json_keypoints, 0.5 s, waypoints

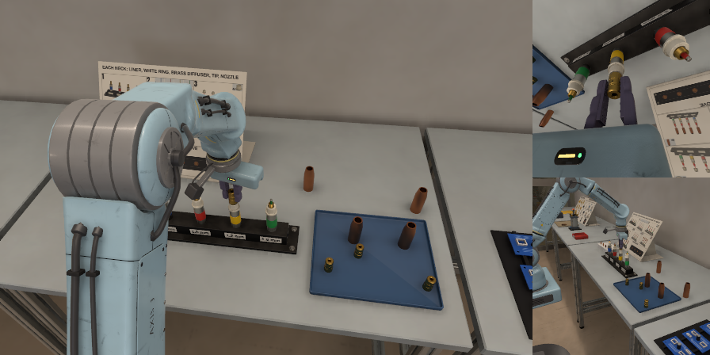R 579 -45 146, -2 0 -100, 31 95 0, 17. Base. Camera 48 -173 717, 71 6 -70, 6 -100 -3
{"arm": {"points": [581.2, -45.1, 265.6, 573.5, -62.4, 145.7, 584.9, -27.2, 145.6]}, "base": [0.0, 0.0, 0.000]}

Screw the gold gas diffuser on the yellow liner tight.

{"arm": {"points": [586.6, -53.9, 264.5, 576.5, -54.5, 144.5, 596.4, -52.6, 144.5]}, "base": [0.0, -0.1, 0.000]}
